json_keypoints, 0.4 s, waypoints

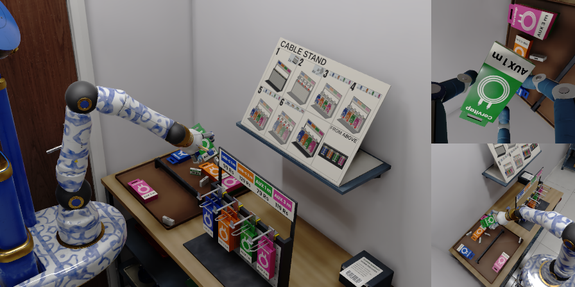R 554 -11 225, 67 35 -66, -74 38 -55, 64, tips 0 -48 147, 31 19 145, -30 19 145. Base. Camera -404 -1342 1290, 51 67 -54, 79 -61 0
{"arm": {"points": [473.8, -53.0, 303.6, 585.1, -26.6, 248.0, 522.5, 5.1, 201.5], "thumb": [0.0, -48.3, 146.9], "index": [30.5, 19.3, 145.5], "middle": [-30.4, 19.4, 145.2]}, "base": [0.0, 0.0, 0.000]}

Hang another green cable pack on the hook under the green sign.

{"arm": {"points": [360.0, -151.0, 370.4, 474.3, -110.1, 341.2, 430.0, -68.7, 307.9], "thumb": [0.0, -32.0, 144.4], "index": [31.2, 9.3, 144.4], "middle": [-31.4, 9.4, 144.2]}}
